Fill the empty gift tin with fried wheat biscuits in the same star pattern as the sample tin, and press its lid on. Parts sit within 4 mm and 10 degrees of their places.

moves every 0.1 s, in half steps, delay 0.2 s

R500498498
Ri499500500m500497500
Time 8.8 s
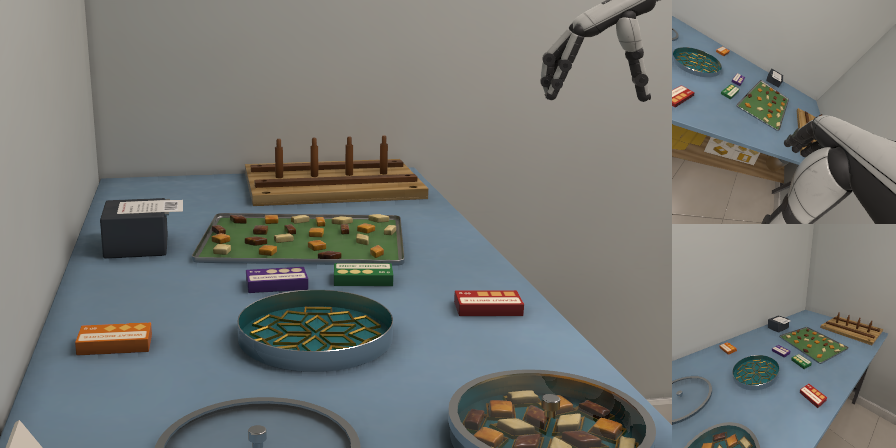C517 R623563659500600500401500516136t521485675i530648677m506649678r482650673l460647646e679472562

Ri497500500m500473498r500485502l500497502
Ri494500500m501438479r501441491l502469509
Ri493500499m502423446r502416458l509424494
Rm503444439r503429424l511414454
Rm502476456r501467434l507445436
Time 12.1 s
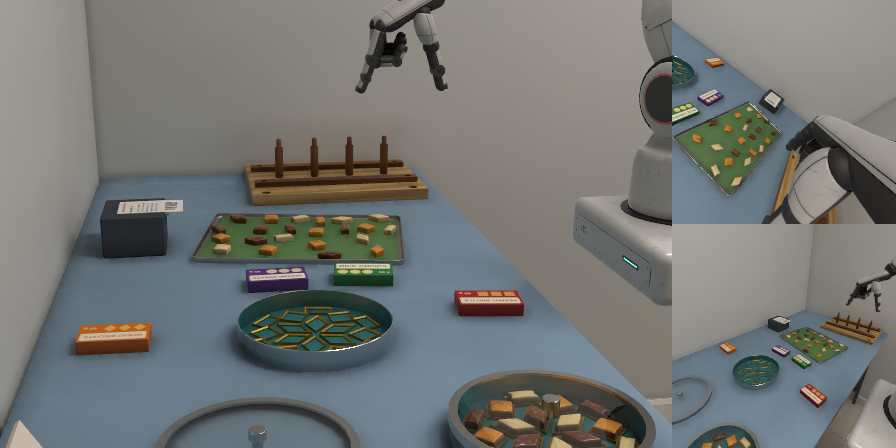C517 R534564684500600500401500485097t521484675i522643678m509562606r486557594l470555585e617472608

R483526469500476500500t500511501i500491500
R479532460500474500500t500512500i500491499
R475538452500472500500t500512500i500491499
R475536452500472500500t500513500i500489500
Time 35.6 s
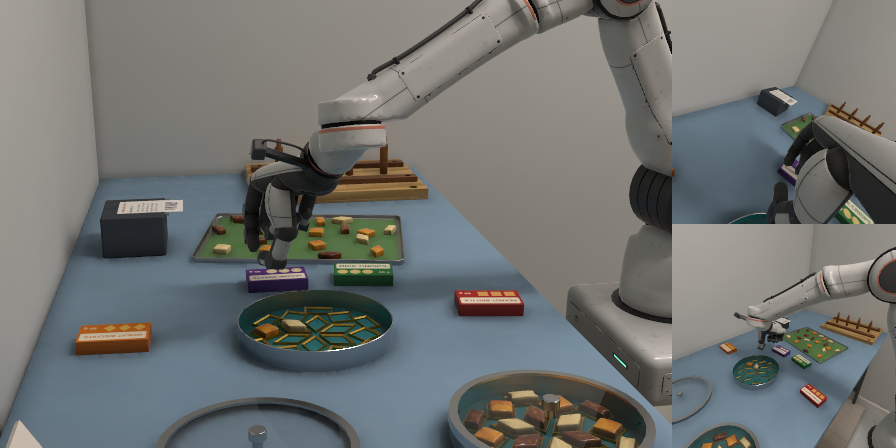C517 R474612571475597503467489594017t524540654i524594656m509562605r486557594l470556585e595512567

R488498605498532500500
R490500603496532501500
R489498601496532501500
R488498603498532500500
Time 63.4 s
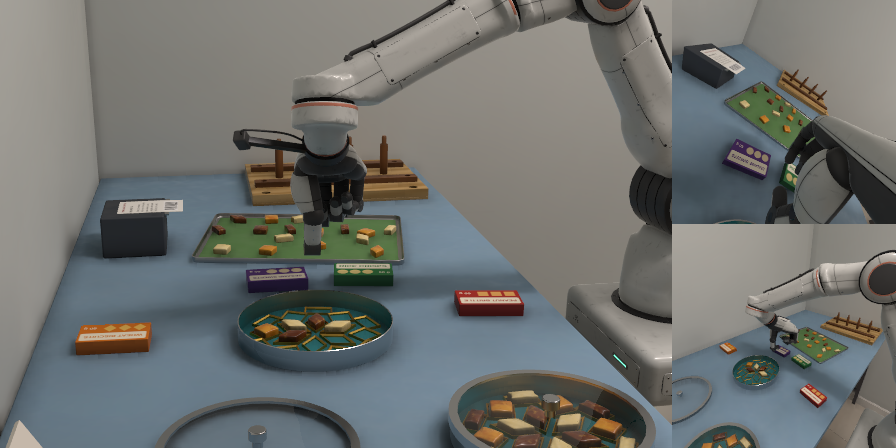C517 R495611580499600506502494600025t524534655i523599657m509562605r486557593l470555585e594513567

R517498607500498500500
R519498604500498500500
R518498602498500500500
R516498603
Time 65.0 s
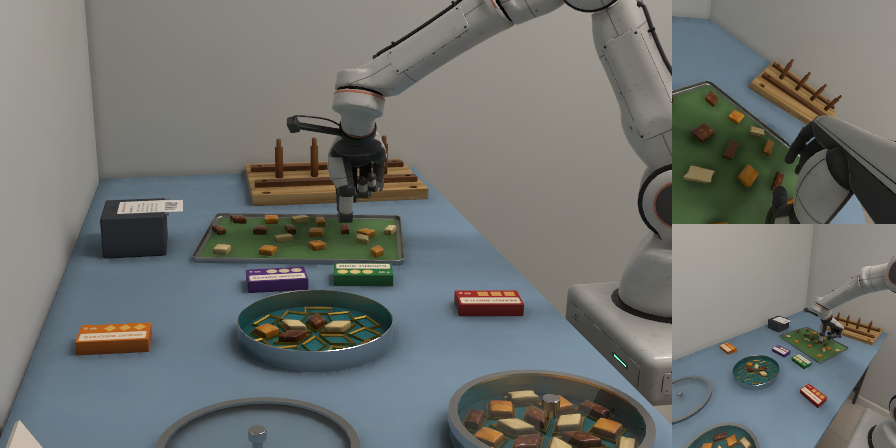C517 R506625656499600499497501600025t524534655i523599657m509562605r486557594l470555585e598511591

hold
hold
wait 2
R500498498
hold
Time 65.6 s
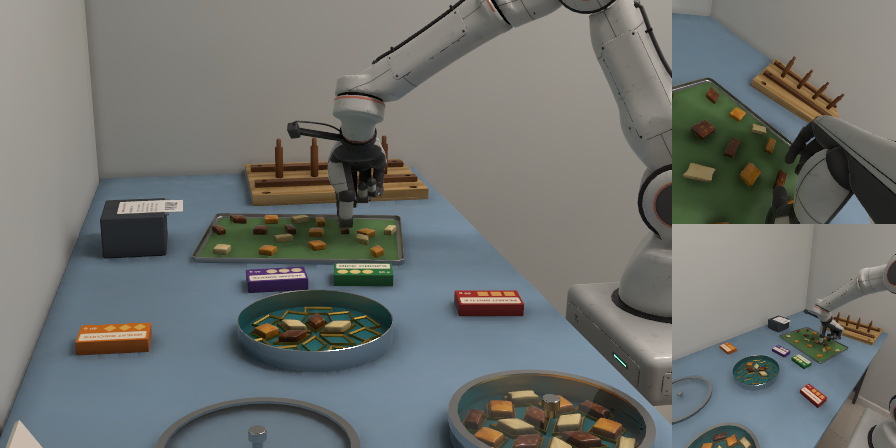C517 R506626656499600499497501600025t524534655i523599657m509562605r486557594l470555585e598511591

R502500498
hold
hold
hold
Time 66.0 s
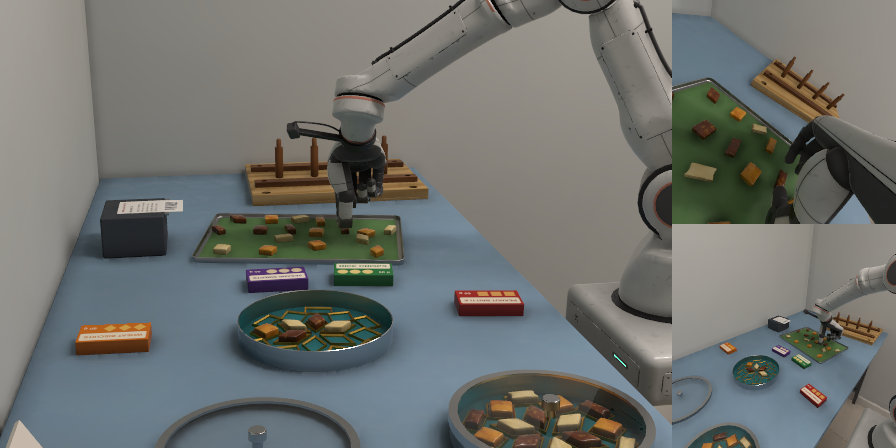C517 R506627655499600499497501600025t524534655i523599657m509562605r486557594l470555585e597512591

R502506500
R502514500t500504500i500497500
R502516500500498502500t501506500i501495500
R502510500i501495500
R502504500i501495500
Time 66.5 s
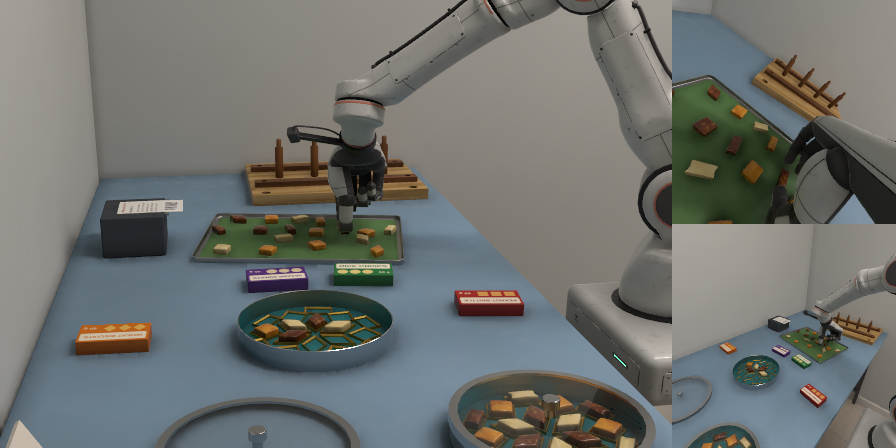C517 R506629655499600499497501600021t524537655i524596657m509562605r486557594l470555585e597512592

Rt500502500i500495500
Ri500495500
Rt500502500i500495500
Rt500499499i500499499
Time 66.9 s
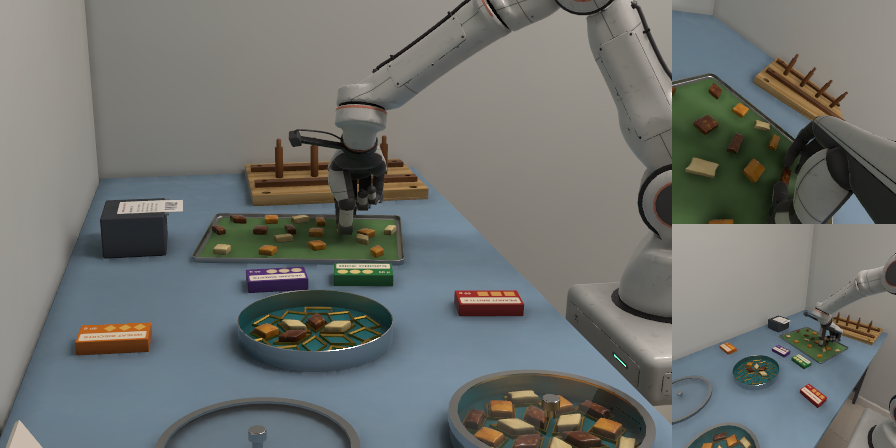C517 R506630655498600499496501600014t524541655i524591657m509561605r486557594l470555585e597512592

Rt500501498i501497498m500500498r500500498l500500498
R502496498t500503498m500500495r500500496l501500496
R502488498t500504499i500496499r500500496
R502476498i500496499m500500495r500500496l501501496
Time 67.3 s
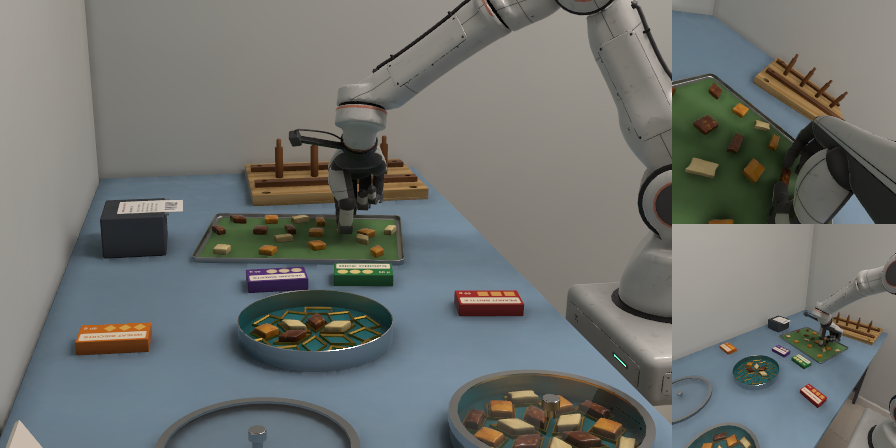C517 R506630655498600499496501600014t524540654i525589656m509562603r486557592l470555583e597512592

R502458491500496500500m500500496r500500496l501501496
R502442481500492500500m500500496r500500496
R503436458500490500500m500500496r500501496l500501497
R506442433500490500500m500500496r499501497l500501497
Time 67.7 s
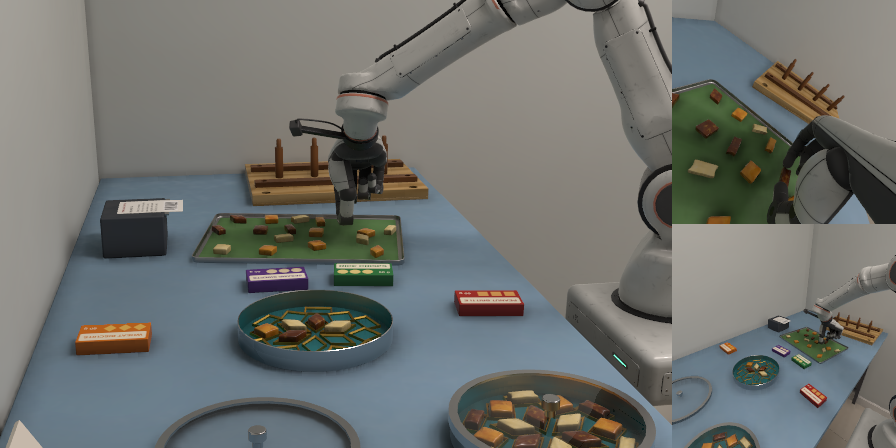C517 R506622653498600500493500600014t524540654i525589657m509562597r486557586l471556578e601510590

R508456414500490498500
R508474406500492498500m500501497r499502498l500501498
R507490402500492498500
R507498400498490500500
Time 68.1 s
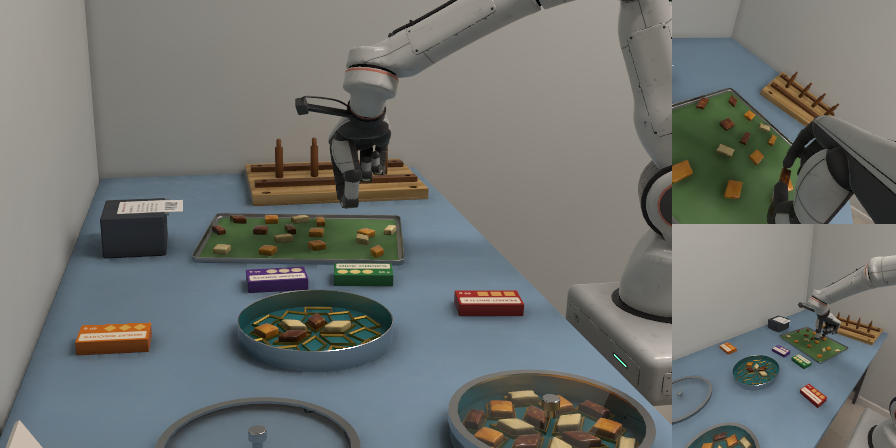C517 R508612636499600500486500599014t524540655i525589657m509562593r486558583l470558575e610506583

R507502402498490498500
R509500400498490498500
R507500400498490498500
R509500400498490498500
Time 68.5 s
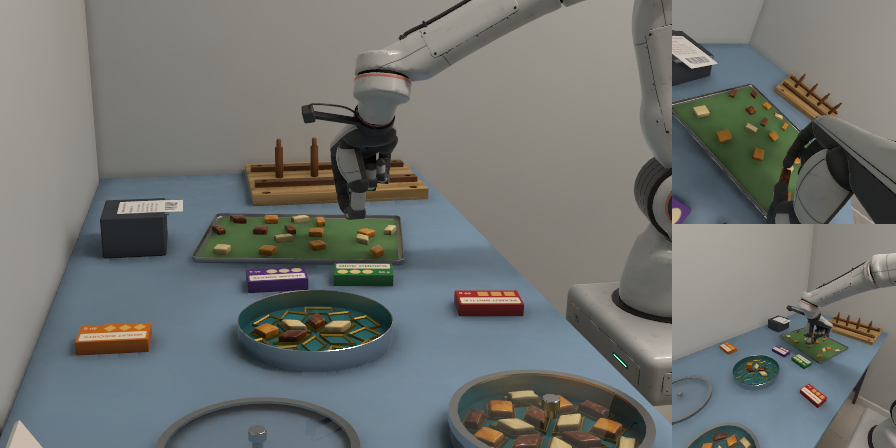C517 R509612618499600501480499598015t524540655i525589657m509563591r486559582l469558574e614505580

R507500400498490498500
R507500400496490499500
R507500400496490499500
R507500400498490500500
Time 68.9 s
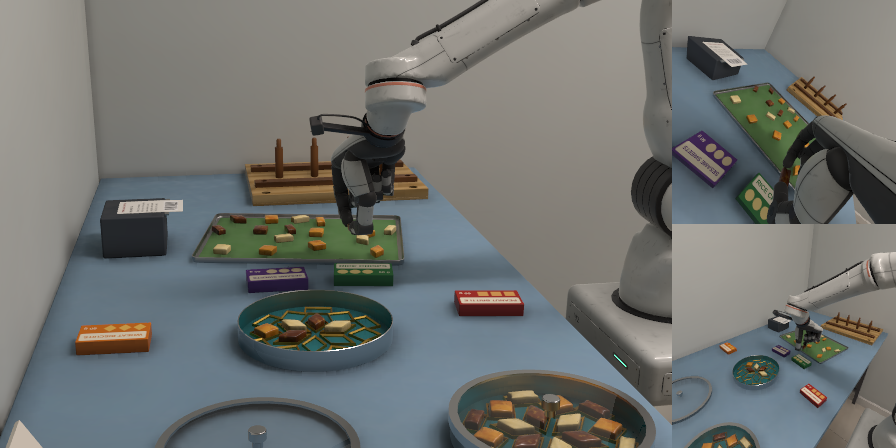C517 R510612596499600501473499596015t524540655i525589657m509563591r486559582l469558574e617504576

R507500400498490500500
R507502400498492498500
R507504402498490498500
R507508402498490498500
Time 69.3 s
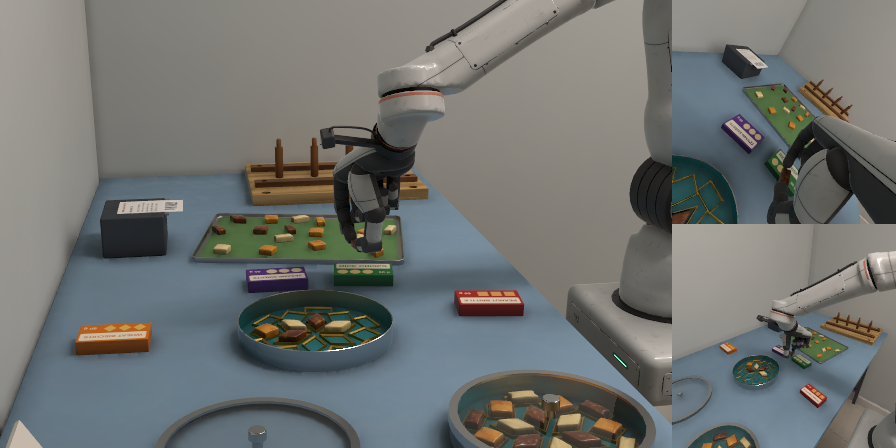C517 R512612572499600501466499594015t524540655i525589657m509563591r486559582l469558574e617504572

R506518407496490499500
R506530413496490499500
R504542436498490498500
R504546460498490500500
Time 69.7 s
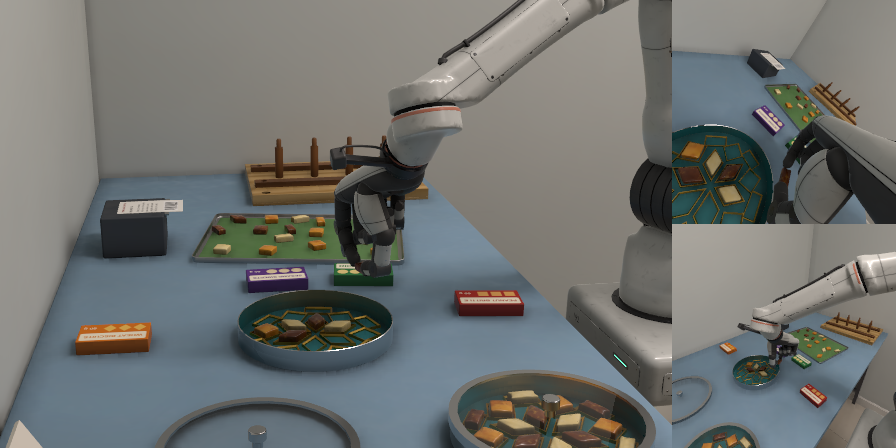C517 R513616551499600500459500591015t524540655i525589657m509563591r486559582l469558574e614505566

R502540483498492500500
R501526496498494500500
R500512500498496500500
hold
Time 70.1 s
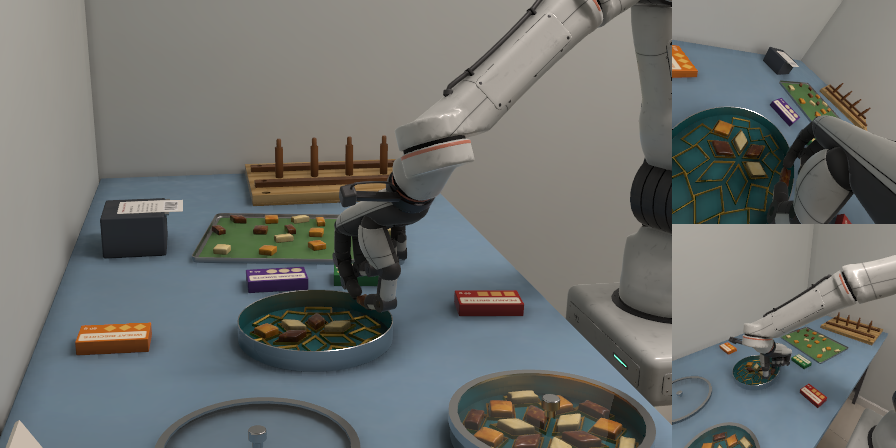C517 R513624546499600500454499589015t524540655i525589657m509563591r486559582l469558574e610507563

hold
hold
hold
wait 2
R501498504
